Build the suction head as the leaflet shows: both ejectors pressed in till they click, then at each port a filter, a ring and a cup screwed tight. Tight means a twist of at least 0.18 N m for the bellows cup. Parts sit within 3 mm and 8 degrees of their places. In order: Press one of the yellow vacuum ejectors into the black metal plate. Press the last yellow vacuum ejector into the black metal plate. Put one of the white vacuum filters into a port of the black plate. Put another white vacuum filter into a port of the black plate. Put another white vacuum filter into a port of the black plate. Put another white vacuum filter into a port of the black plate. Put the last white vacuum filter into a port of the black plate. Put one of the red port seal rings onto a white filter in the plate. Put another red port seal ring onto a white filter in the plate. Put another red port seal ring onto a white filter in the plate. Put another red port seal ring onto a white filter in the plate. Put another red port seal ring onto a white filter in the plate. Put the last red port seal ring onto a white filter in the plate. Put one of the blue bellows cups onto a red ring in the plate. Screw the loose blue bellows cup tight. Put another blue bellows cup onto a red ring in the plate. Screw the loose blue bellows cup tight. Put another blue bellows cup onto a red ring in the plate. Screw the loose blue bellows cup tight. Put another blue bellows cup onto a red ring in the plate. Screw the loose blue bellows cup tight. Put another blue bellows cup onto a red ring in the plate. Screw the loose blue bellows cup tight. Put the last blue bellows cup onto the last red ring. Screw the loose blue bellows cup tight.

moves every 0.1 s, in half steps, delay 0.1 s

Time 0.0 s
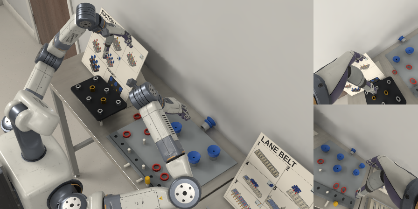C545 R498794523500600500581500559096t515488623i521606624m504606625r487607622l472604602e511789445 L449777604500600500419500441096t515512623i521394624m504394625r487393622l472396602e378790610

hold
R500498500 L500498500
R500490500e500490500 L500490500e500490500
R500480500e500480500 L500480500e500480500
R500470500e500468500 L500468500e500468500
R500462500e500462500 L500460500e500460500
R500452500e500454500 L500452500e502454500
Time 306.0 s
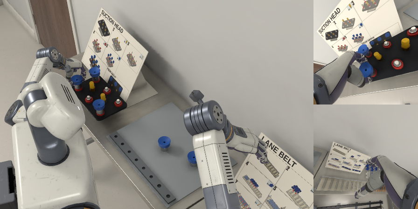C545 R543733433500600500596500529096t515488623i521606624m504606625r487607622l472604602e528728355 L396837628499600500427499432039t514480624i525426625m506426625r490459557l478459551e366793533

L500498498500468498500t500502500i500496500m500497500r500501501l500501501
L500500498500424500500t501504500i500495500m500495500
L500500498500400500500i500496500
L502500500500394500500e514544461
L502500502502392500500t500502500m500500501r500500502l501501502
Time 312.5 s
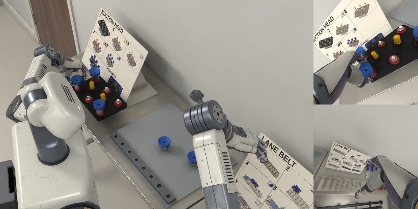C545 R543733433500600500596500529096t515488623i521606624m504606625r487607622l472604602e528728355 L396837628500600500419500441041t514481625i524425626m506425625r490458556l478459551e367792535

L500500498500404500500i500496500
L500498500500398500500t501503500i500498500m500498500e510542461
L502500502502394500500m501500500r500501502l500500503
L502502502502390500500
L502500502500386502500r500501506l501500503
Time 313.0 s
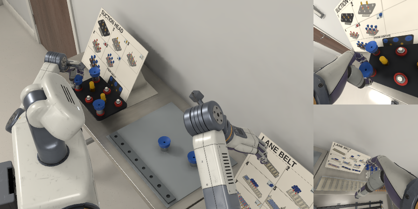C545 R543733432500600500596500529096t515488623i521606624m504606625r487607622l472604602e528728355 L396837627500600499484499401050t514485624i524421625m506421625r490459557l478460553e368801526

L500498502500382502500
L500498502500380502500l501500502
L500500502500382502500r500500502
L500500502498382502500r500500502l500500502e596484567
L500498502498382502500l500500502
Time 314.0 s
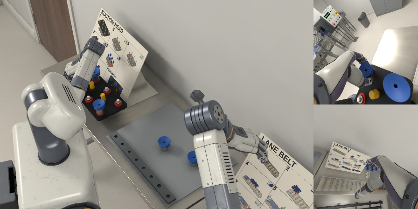C545 R543733433500600500596500529096t515488623i521606624m504606625r487607622l472604602e528728355 L397837628500600501600500491043t515482625i524424626m507425626r490460566l479461560e403802545

L500500498500616500500t501487498i499508499m500507498r500500498l501499498
L500500498500616500500t501479495i499512498m500511497r500500497l501500497
L500500500500618500500l501499497e405496443
L500500500500618498500t500479495i499513498m500512497r500500497
L500500500500620498500r500500497l501500497
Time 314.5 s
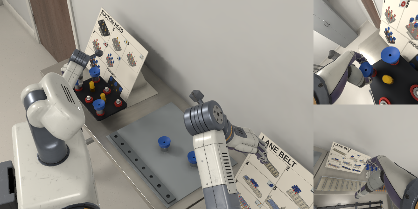C545 R543733433500600500596500529096t515488623i521606624m504606625r487607622l472604602e528728355 L397837628499600499542500409039t515480624i524425625m506426625r491460563l479461557e377806528

L500500500500616498500l500500498
L500500500500610498500r500500497l500500498
L500500498500608498500r499500497l500500498
L500500498500606498500
L500500500500600498500t502483496i498510498m500510497l500500498
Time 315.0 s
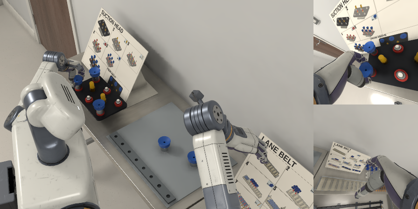C545 R543733433500600500596500529096t515488623i521606624m504606625r487607622l472604602e528728355 L396837628499600500447499415039t514480624i524426626m506426625r490460559l479460553e365794530

L502498500500568498500t501494499i499504499m500504499r500499500l500499500
L502498500500522498500t500501500i500499500m500499500r501500501l500500501
L502500498500466498500t500502500i501497500m500497500e501526476
L500500498500422500500t500504500i501494500m500494500e506554452
L500498498500398500500
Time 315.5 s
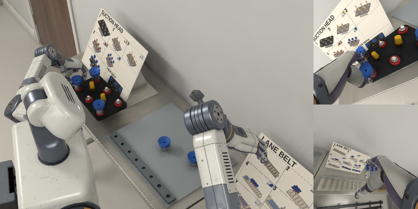C545 R543733433500600500596500529096t515488623i521606624m504606625r487607622l472604602e528728355 L397838628500600500425500434043t514482624i524424625m506424625r491460559l479460554e366792534

L500498500500394500500t501498500i499501500m500501500r499500503l500500502e522550463
L502498502502420500500t501494500i499505500m500505500r499499507l500501506
hold
L500502502500516502500t501495500i500505500m500501500
L498502500498566500500i500502500m500502500
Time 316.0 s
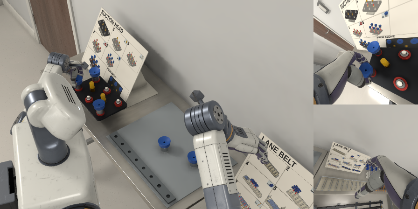C545 R543733433500600500596500529096t515488623i521606624m504606625r487607622l472604602e528728355 L397837628500600500484500401042t515481625i524425625m506423626r490460566l478461559e369802526

L496502500498596500500t501488498i499505499m500506498r500500498l501499498
L498502500500604500500t501480495i499509498m500510497r500500497
L500500502502590498500t500488497i499506499m500506498r500500498l501500499
L500500502502552498500t499499500i500501500m500501500r500500501l500501501
L500500502500504500500t499503501i500498501m500497501r500500502l500500502
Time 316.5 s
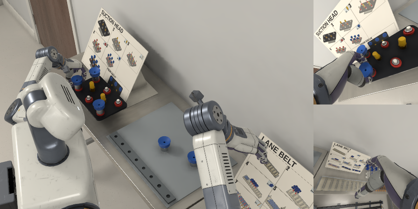C545 R543733433500600500596500529096t515488623i521606624m504606625r487607622l472604602e528728355 L396837627500600500424500435040t516479624i524425625m506424625r490460564l479461558e366793534

L500500500500450500500t499505500i500495500m500495500r500500502l500500501
L500500500500414500500i500496500m500495500l500500501e491538450
L500500498500398500500t500502500m500498500
L502498500500394500500t500501500
L502500502502390500500m500501500e543546486
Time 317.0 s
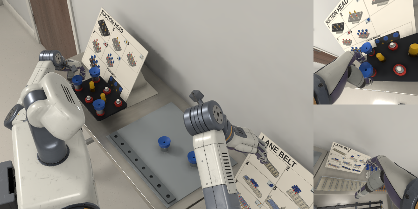C545 R542733432500600500596500529096t515488623i521606624m504606625r487607622l472604602e528728355 L396837627500600499466499406050t515485625i524421626m506419625r490460566l479461560e367800526

L502500502502386500500m500501500
L502500502500386500500
L502500502500384502500m500501500
L500500502498382502500
L500500500498388502500t500495500i500505500m500505500e589492560
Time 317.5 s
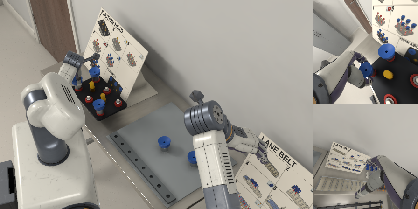C545 R543733433500600500596500529096t515488623i521606624m504606625r487607622l472604602e528728355 L397837628501600501552500415049t515485624i524421626m506420625r490460566l479461560e382808529

L502498500498424502500m500505500
Li500505500m500505500
L498500498t499500500i500501500m500500499
Lt500493499i499504499m500504499r500500499l500500499
Lt501484497i499508499m500507498r500500497l501500498
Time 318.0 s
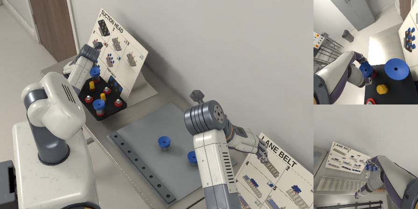C545 R543733433500600500596500529096t515488623i521606624m504606625r487607622l472604602e528728355 L397837628500600500589500454043t515482625i524424626m506424625r490460566l479461560e394807538

Lt502477495i498511498m500511498l501500497
Lr500500497
L500500500500520500500t502478495i498512498m500511497r500500497l501500497
L500500500500564500500r500500497
L500500500500600500500r500500497l501500498
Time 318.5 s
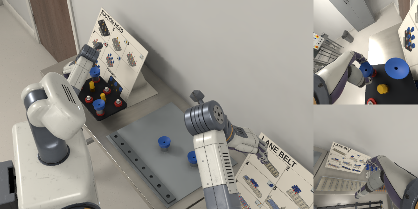C545 R543733433500600500596500529096t515488623i521606624m504606625r487607622l472604602e528728355 L397837628500600500586500450039t516480624i524425625m506426625r490460562l479461556e393807537

L500500498500614500500r500500497l500500498e407494449
L500500500500608498500
L502500500500588498500t496479494r500499497l500499498
L504500502502564498500t492479494i500513497
L502500500500492500500t488479495m501508498
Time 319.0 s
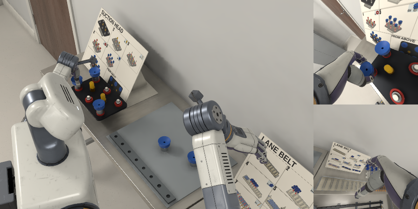C545 R542733433500600500596500529096t515488623i521606624m504606625r487607622l472604602e528728355 L396837627500600499517499401038t524479624i523425626m505428625r490460559l479461553e374805527

Lt487480495r499499499l500499499
hold
Li499511498m501511497r499499499
hold
L498500498500500500500t492479495r500498499l500499499
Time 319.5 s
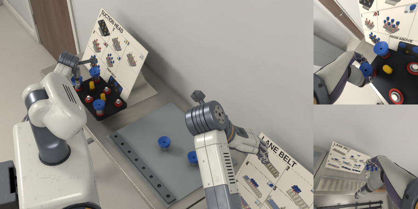C545 R543734433500600500596500529096t515488623i521606624m504606625r487607622l472604602e528728355 L397837628500600500521500402039t518479624i524426625m505426625r490459557l479459552e375805527

hold
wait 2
Lt495482495i499510498m500510497
L496500498t496492498i500504499m500505499
L494500498t500501500i500499500m500499500
Lt500503500i500497500m500497500
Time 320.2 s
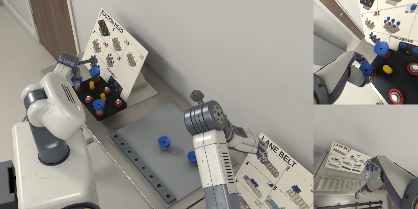C545 R543733433500600500596500529096t515488623i521606624m504606625r487607622l472604602e528728355 L397837628500600500522500402039t518480624i524426625m506425625r490457556l478458551e375805527

Lt499504500i500496500m500495500
Lt498510500i499491500m500491500r500501502l500501501
Lt497509500i499492500m500494500r500500504l501502505
Lt497506500i499496500r500501504l500501504
Lt498501500r500502506l500501503
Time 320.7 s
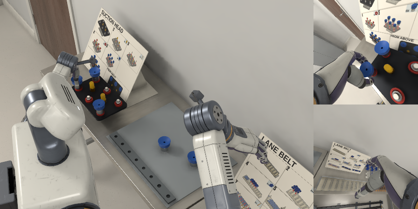C545 R543733433500600500596500529096t515488623i521606624m504606625r487607622l472604602e528728355 L396837627500600500521500402057t517489625i524417625m506417625r490458558l478460552e374805526

Lr500502505l500500502
L500498500r500500503
L500480500r500500502
L502454500t500501500i500499500m500499500r500500502l500500502
L517436489500508500500
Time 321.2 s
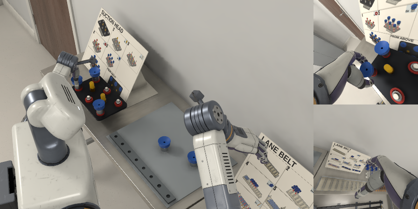C545 R543733433500600500596500529096t515488623i521606624m504606625r487607622l472604602e528728355 L396836627500600499521500402059t515490625i524416625m506417625r490459564l478460556e374805527

L539434470498518500500
L561452449500524500500l501500501
L577474436500526500500l501500501
L586496427498528500500
L589504429498530500500l500500501e497512476
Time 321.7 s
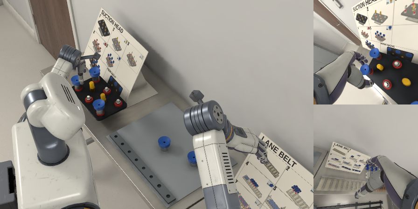C545 R543733433500600500596500529096t515488623i521606624m504606625r487607622l472604602e528728355 L407823618499600500506500400060t515491625i524416625m506416625r490459566l479460558e372805525

L589512429498530498500l500501501e497512478
L589514429500530498500
L588516427500528498500
L589512429500528500500
L589514429498528500500
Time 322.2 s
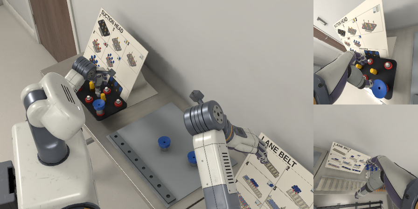C545 R543733433500600500596500529096t515488623i521606624m504606625r487607622l472604602e528728355 L432826598499600500478500402060t515491625i524416625m506416625r490459566l479461560e373809519

L587514431498528500500
L587514429498530498500
L587514429500530498500
L587514429500528498500e518506507
L587514429498528500500
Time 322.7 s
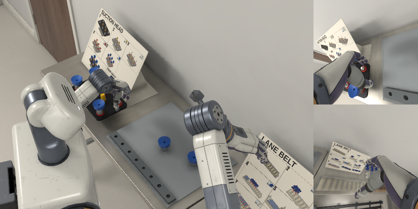C545 R543733433500600500596500529096t515488623i521606624m504606625r487607622l472604602e528728355 L452829582499600500456500410060t515491625i524416625m506416625r490459566l479461560e377812519

L587514429498528500500
L587514429500528498500
L587518429500528498500
L587520429500530498500
L585528432498530500500
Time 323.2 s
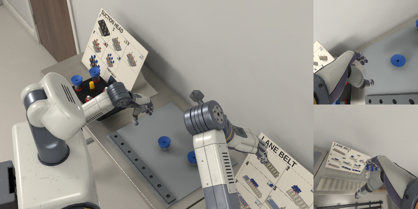C545 R543733433500600500596500529096t515488623i521606624m504606625r487607622l472604602e528728355 L477833562499600500433500425060t515491625i524416625m506416625r490459566l479461560e387815522

L579536436498528500500
L563542449500522498500
L542546466500516498500
L519532483500510498500
L506514494
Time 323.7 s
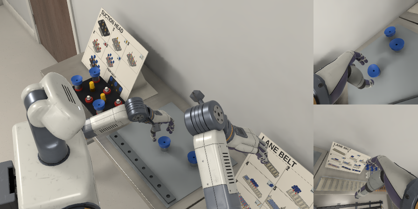C545 R543733433500600500596500529096t515488623i521606624m504606625r487607622l472604602e528728355 L493843549499600500420499440060t515491625i524416625m506416625r490459566l479461560e395818521

hold
hold
hold
L502514504
L504526506
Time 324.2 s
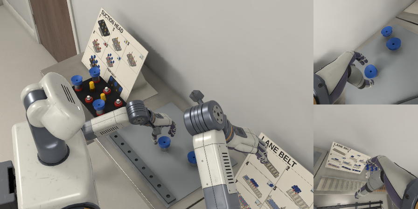C545 R543733433500600500596500529096t515488623i521606624m504606625r487607622l472604602e528728355 L493844548500600500419500441060t515491625i524416625m506416625r490459566l479461560e394818521

L502534504
L500534502t500495500i500506500m500506500
L500532500t500489500i500512500m500512500
L500528500t500489500i500512500m500512500
L500518500t500491500i500505500m500505500
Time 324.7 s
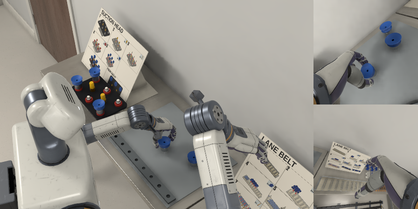C545 R543733433500600500596500529096t515488623i521606624m504606625r487607622l472604602e528728355 L494852549500600500419500441046t515484625i524423626m506424625r490459566l479461560e394819519

Lt500501500
Lt500494499i500503499m500503499r500500499l500500499
Lt501487498i499507499m500507498r500500497l501500497
Lt501483496i499509498m500508497
Lt501484497r500500497l501499497
